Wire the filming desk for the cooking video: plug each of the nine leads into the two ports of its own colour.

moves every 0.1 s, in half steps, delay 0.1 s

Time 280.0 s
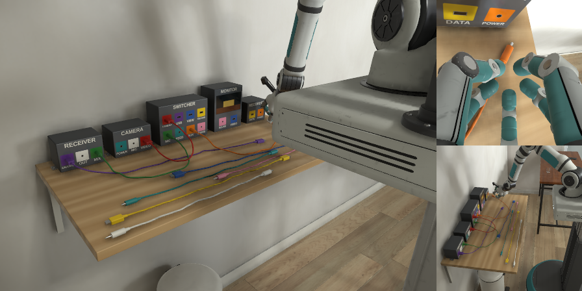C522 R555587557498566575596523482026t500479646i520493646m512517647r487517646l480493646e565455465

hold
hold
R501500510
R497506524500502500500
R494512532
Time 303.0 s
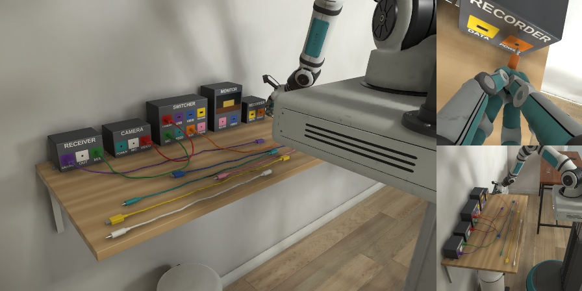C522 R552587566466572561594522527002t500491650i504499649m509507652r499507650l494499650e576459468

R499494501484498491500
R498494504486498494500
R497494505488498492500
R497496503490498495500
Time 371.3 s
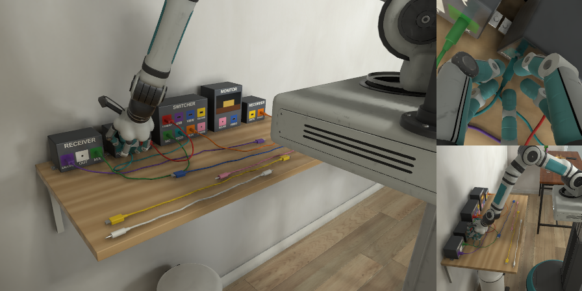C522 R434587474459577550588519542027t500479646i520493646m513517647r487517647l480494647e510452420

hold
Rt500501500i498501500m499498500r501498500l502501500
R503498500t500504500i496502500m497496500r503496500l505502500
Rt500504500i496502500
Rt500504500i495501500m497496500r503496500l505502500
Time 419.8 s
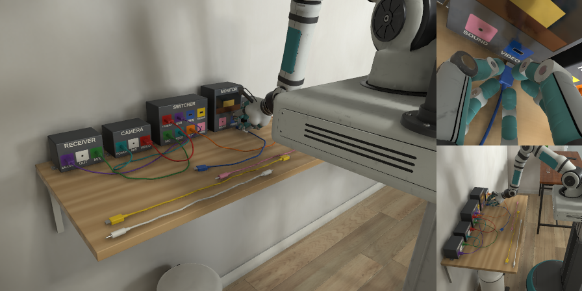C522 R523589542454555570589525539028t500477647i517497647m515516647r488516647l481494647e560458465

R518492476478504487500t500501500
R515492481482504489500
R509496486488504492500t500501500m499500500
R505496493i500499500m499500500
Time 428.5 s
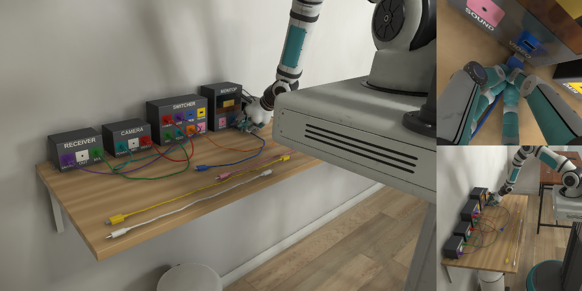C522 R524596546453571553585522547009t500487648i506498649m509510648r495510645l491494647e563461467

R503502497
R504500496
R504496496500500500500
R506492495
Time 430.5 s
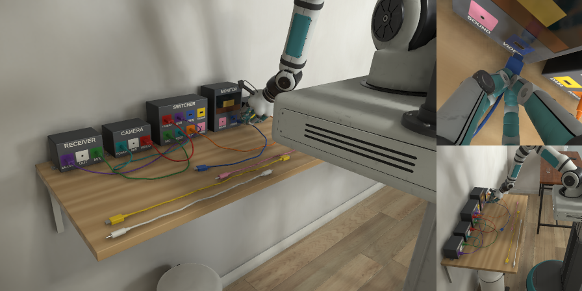C522 R525588544453571553586522547006t500493648i501503647m506511647r495512646l491497646e564453464

R500498500500500503500
R499498499500500506500i460510462l538512464
R496498498499502508500
R493496498499504514500t500530478i463509468m479469470r518471473l535511469
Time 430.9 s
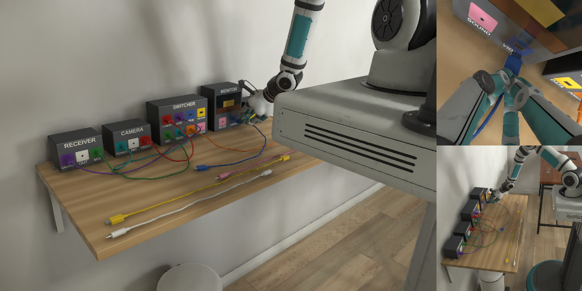C522 R525588544451570552585524547005t500493648i501503647m506511647r495511646l491497647e565454464

R493496498499504514500t500525483i470507477m483474477r514476480l530509477
R495498497499504511500
hold
Rt500526482i469508476m482473476r515475479l530510476
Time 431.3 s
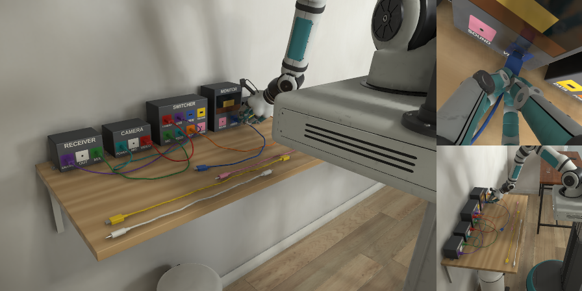C522 R523587544447566553584532544005t500492648i501502647m506511647r495511646l491497647e565455465

hold
hold
hold
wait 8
R500496500490504504500
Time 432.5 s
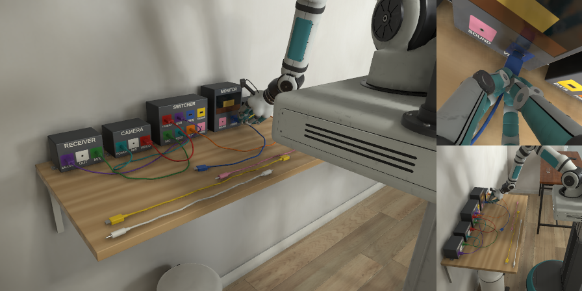C522 R523587544447566553584532544005t500493648i501502647m506511647r495511646l491497647e565455465

R501496501483508505500
R501498504487508503500
R497498503
R496498504
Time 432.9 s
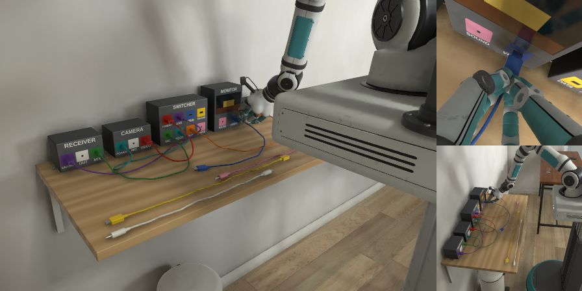C522 R523587545448569550585538537005t500492648i501502647m506511647r495511646l491497647e565455465

R494498505
Rt500529479i465509471m480470472r517473475l533510471
Rt500531476i462510466m479468468r519470471l536511467
Rt500533474i460510463m477466465r520468468l538512464
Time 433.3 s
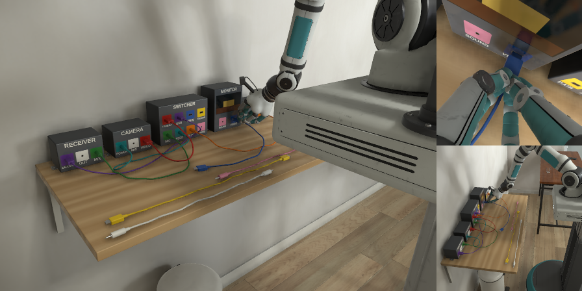C522 R523587545448569550585538537006t500493648i500503647m506511647r495511646l491498647e565455465

hold
Rt500537469i456512454m475463457r523465461l542513456
R496496504t500541462i451513441m473459446r525461450l546514445
R494496505t500542460i451513439m472459444r526461448l547514443
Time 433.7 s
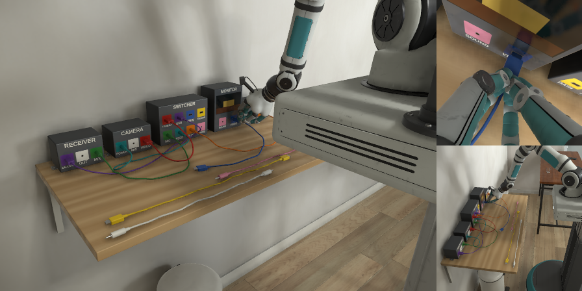C522 R523587545448569550585538537005t500493648i500503647m506511647r494511646l491498647e565455465

R493498507i451513438l547514442
R493498507
R493498507
hold
hold
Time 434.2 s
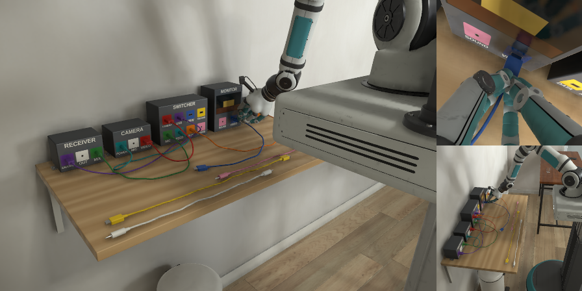C522 R522587545448569550585538537005t500493648i500503647m505511647r494511646l491497647e565455465

R490498509
R488498513
R485498516
R483500517
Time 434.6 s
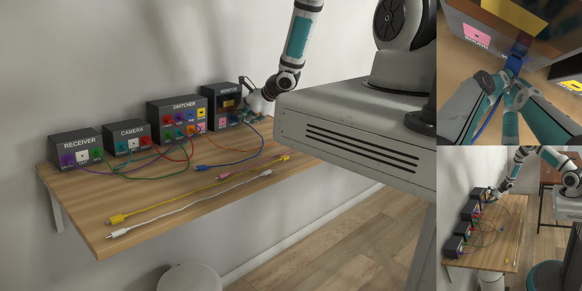C522 R522587546448570550585538536005t500494648i500503647m505511647r494511646l491498647e564456465

hold
hold
R494498505
R499498501t500540461i452513440l547515442
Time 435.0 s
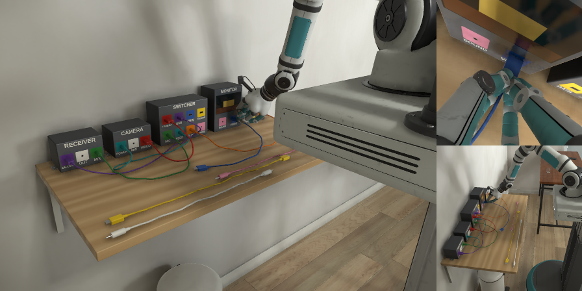C522 R521587546448570550585538536005t500494648i499503647m505511647r494511646l491497647e564456465

R500498500t500530474i463509461m478466462r521468465l538512461
Rt500505492i487501486m493486488r507487489l513504487
Rt500487499i517491500m506504499r495504500l491497499
Rt500486499i522490501m508507500r493507501l488496500
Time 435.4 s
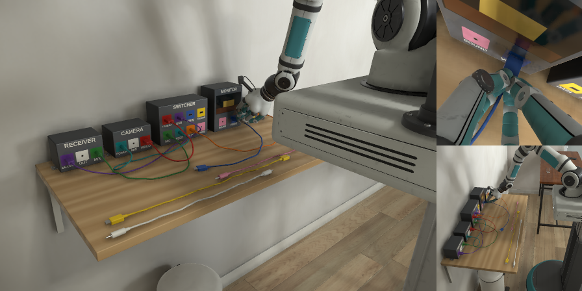C522 R521587546448569550585538537006t500492647i500502647m505511647r494511646l490497647e564456465

Ri520493502m506507501r492509502l489497501
Rr493508502l493498501
Rr497503500
Rr500499500
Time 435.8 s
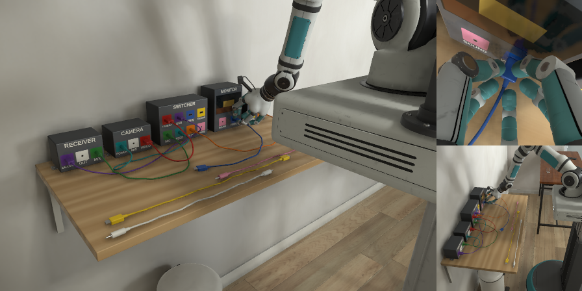C522 R521587547448569550585538537028t500479646i519494647m512517646r486519647l479493646e564456465

R503496495
R505494493
R506490492r501499500
R508486488t500501500i499500500m500499500r501499500l501500500
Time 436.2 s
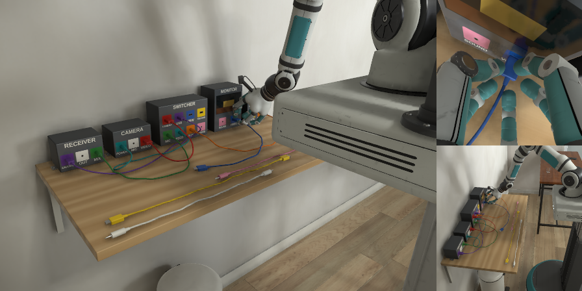C522 R522587546448569550585538537028t500478646i521494647m513518647r486518647l479493646e564455465

R512476481t500502499i496501498m497496498r503497498l503501499
R516466475500498500500t500507497i489503495m493491495r507492495l510503496
R515460463501492499500t500501500i499500500m499499500r501499500l501500500
R510460451501486499500t500498502i503499502m502503502r498502502
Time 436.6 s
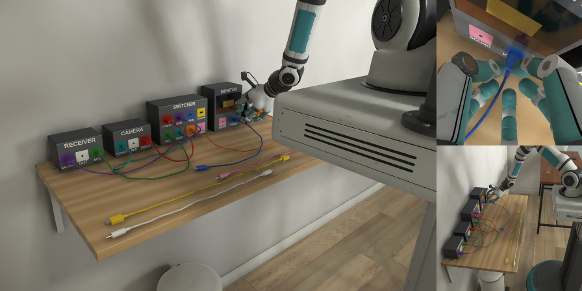C522 R524582543447569550585538537021t500481645i517495645m510514645r489515645l482494645e566450462

R502466442501478499500t500496502
R494476436503470497500m502503501
R487484426503462497500
R481490418503458497500i501500500l499500501
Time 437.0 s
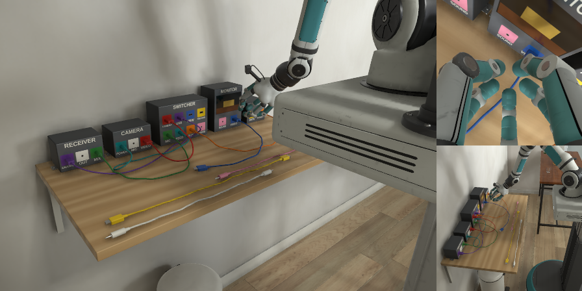C522 R525575531441569542578535551025t500479647i519494647m512517647r488516647l481493646e569442457

R478494418503456497500
R476498419504456496500
R476502422504458496500
R476504425504458499500
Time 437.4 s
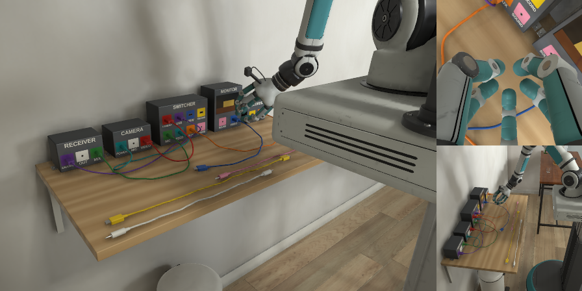C522 R520574513433570524559532574026t500479647i520494647m512517646r488517647l480493647e569438454

R475506426504458499500
R473510425504458499500
R472510426504458499500
R470514427504458499500
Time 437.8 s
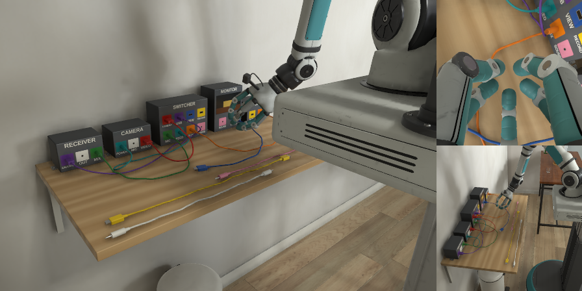C522 R514576496429570505534528590026t500479647i520494647m512517646r488517647l480493647e567438453

R468518424504458502500
R466524423504458502500
R467528430506462500500
R469530442503466500500
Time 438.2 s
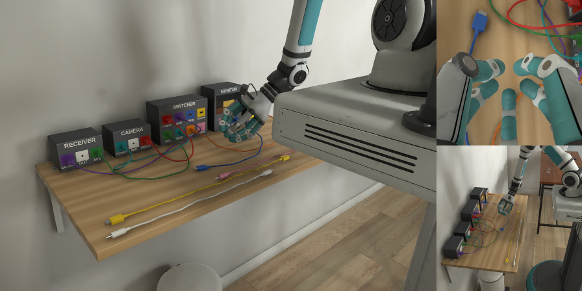C522 R508580479430570485504524597026t500479647i520494647m512517646r488517647l480493647e561441454

R476528455503476500500
R482522471501486501500
R491516484
R496510493500498500500
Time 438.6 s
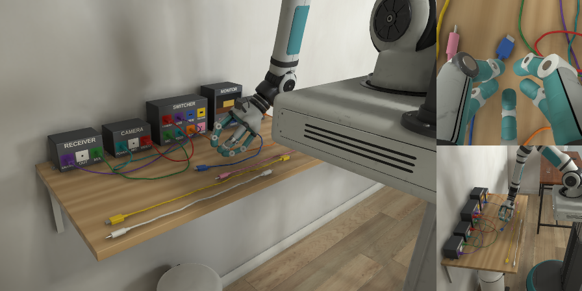C522 R502586469434571474486522597026t500479647i520494647m512517646r488517647l480493647e555445455

hold
hold
hold
R496500496
R486504491
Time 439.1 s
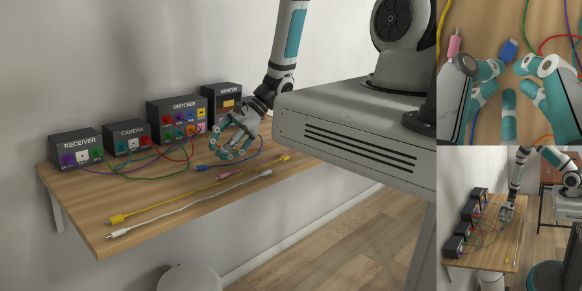C522 R501588468434571474485522596026t500479647i520494647m512517646r488517647l480493647e554446456

R477510483
R471512480
R473514481500502500500
R477516483
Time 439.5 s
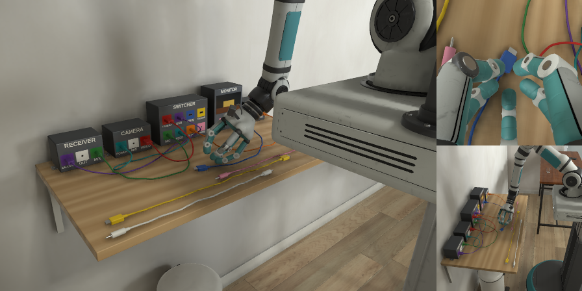C522 R497590465434571474485522596026t500479647i520494647m512517646r488517647l480493647e550448455

R488516489
R496514496
R500512500
R501508499t500502500i498501500m499499500r501499500l502501500
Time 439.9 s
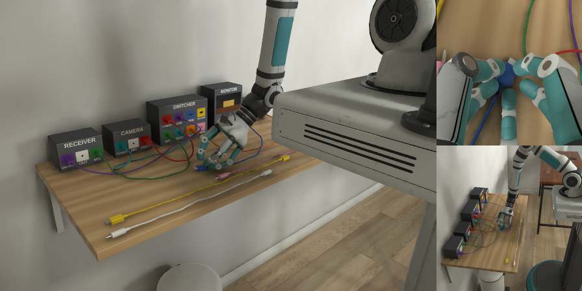C522 R493593463434571474486522596026t500479647i520494647m512517646r488517647l480493647e546451456

R503508500t500505500i495502500m497496500r502497500l504502500
R503508500t500505500
R504506499t500505500i494502500m497496500r500497501l502503501
R504506499t500505500i494502500m497496500r500497502l502503501
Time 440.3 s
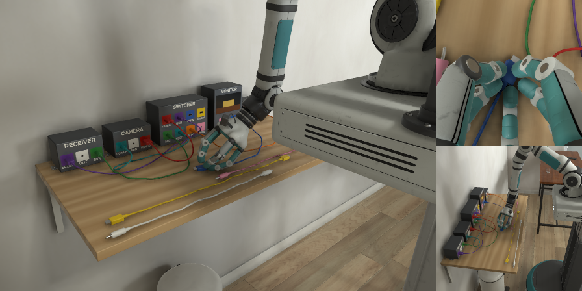C522 R493595463434571474486522597018t500483647i517495647m510514647r492513645l486494646e546452457

R504506499t500505500i494502499m497496500l502503501
R504506499t500505500i494502499m497495500r500497501l502503501
R504506499t500503500i494502500m496495500r497500501l498502501
R504508499t500501499i494502501m498498499
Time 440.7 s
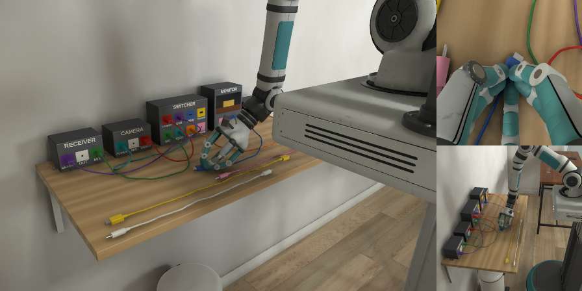C522 R494595463434571474486522597010t500486648i511497647m509511648r496511646l490494646e546453457

Ri492502501m498499498
Ri491503499
hold
Rt500509496i489504492m492491494r501493497l505505497
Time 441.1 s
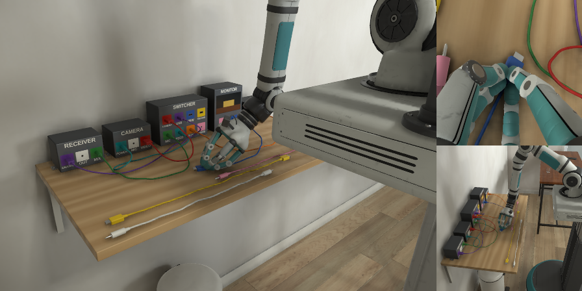C522 R494596463434570474486522596011t500485648i507497650m510511648r496511646l491494646e546453457

hold
Rt500508496
hold
hold
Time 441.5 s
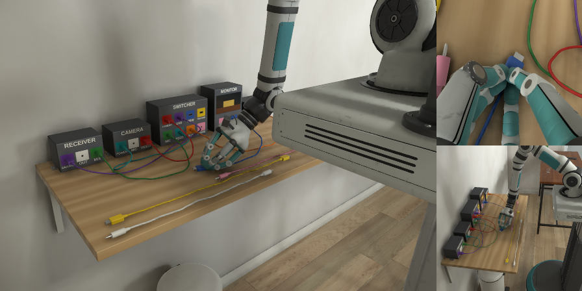C522 R494596463434570474486522596009t500487647i506498649m509510647r496510645l491494646e546453457

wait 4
R504504499
R504500499
R503496497
R503490497
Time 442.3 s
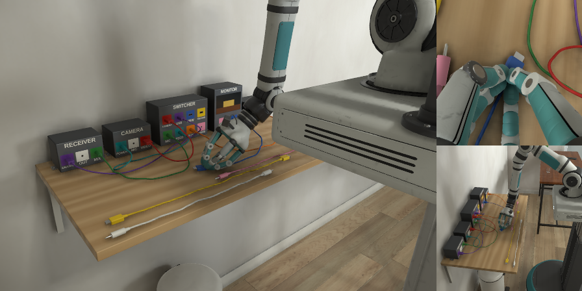C522 R494595463434570474486522596008t500487647i505498648m509510647r496510646l491495646e546453457

R503484497i491503495
R501476499t500507496i490503494m493491494r503493496l507504496
R501468499t500508496i489504494m492490494r504492495l508504495
R503466500t500504500i497501501m497497500r498500501l498501501
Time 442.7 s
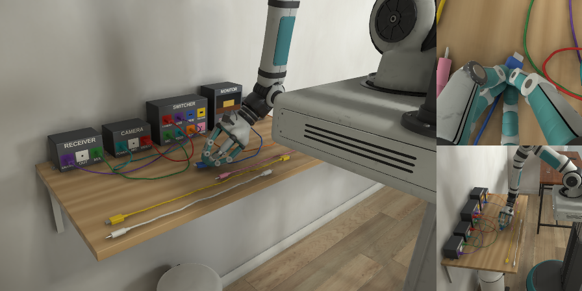C522 R494592463434571474486522597008t500488647i505498648m508510647r495510646l490495646e547450456

R503478500t500505500i496502500m499499500
R501492499t500506500m499499499
Rt500509498i494502497r499499500
Rt500509498
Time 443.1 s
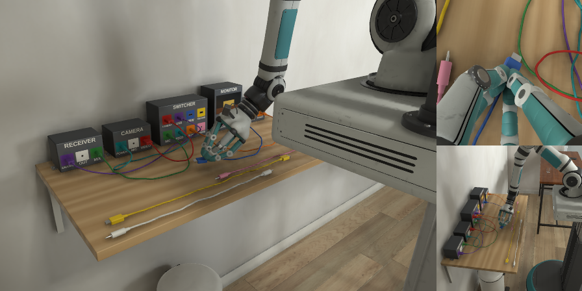C522 R494588463434571474486522597010t500489649i505500650m508512649r493511647l488496647e548446453

Rt500510498
Rt500513495i489501495m493489494r505492495l509502495
Rt500521485i472506481m484476481r514479483l524507483
Rt500530475i459510466m477466467r521470470l535511470
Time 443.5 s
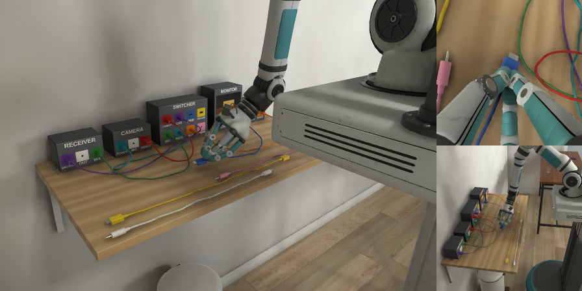C522 R494588463434571474486522596007t500492650i505502649m507513648r494510647l488496647e548446453

Rt500522482i468508476m483473476r514477480l527509479
Rt500515489i478505486m489480485r508484488l518507487
R501496499t500508494i489503494m495488492r503492495l509505494
R501490501500502500500t500504497i496502498m500493497r500498499l502502499
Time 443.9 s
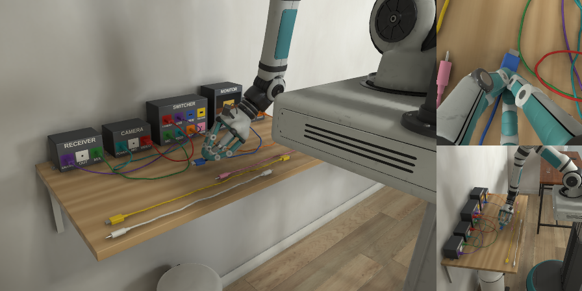C522 R494588463434571474486522596004t500492648i503501649m506511647r495508645l490497645e548446453

R504482504500504500500t500504497r500499499l501502499
R504472510497512500500i496503497
R505462517496520501500m499492496
R504460526494530500500t500505497
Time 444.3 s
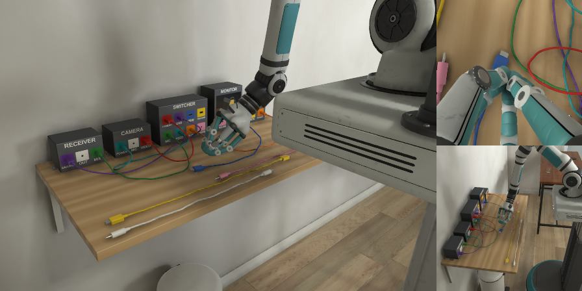C522 R494584465433570478492523597008t500490648i504501649m508512648r493509646l488496646e549443452

R504462531492538499500t500504497i496503498
R503468537491542502500m499492496
R503472540491544502500t500501499i501501501m502495499r499500501l501501501
R502476541491544502500m501494499r500499501l502502500
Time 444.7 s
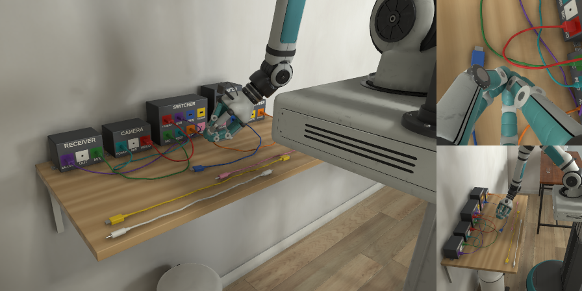C522 R494576473428569493519529594008t500490647i503501649m509512648r493509646l488497646e553437447

R500478543491544502500l503502500
R499482544493544504500r502497500l505502500
R499484544493544504500m497493498r502496500l506502501
R497486542494542505500m497493499l508503501
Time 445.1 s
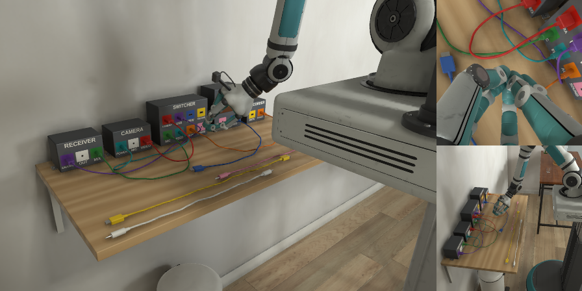C522 R494572483428568513548536580010t500489648i504501649m512511649r493510648l489497649e554434444

R497490542494540505500t500498498m496492499r503494501
R496494544494540505500t500499498i498502499m495492499r503493500l508503498
R493494546495542507500t500502497i494504497m495492493r503493495l510504494
R491498548495542507500r503494493
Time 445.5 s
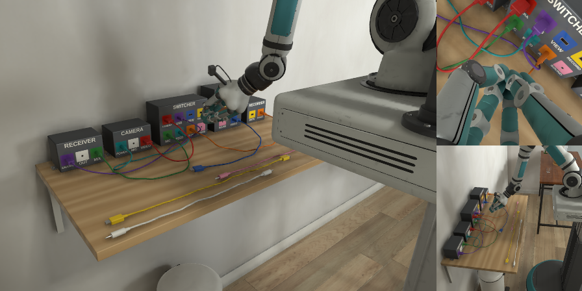C522 R493570494432566531568542560010t500486647i504499649m512509651r495509651l491497652e552433443

R490502549495540507500t500504498
R487506552497536505500
R486510547498530504500
R486512539500522503500
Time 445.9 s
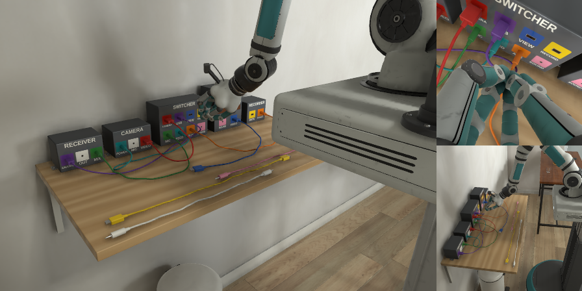C522 R490572505440565547580547537010t500487646i503500649m512509648r495509647l491497651e547436443

R488512529500514503500m496493496
R492508518
R497504508l508503495
R500500503r502494497
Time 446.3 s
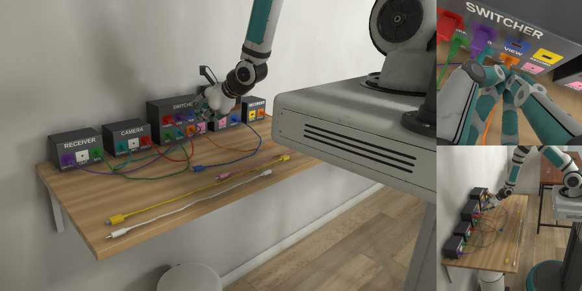C522 R487574511444564552582548530010t500487646i503500649m512509648r495509647l491497651e544439445

Ri496505497
hold
hold
R505498493500498500500i497505498
